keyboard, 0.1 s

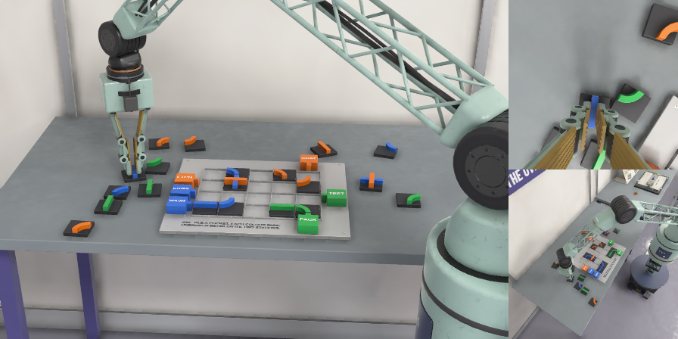R -311 889 1786, 0 100 0, 95 0 30, 11. Base. Camera 926, 0 45 89, 100 0 0

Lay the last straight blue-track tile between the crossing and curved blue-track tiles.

> r18 x11
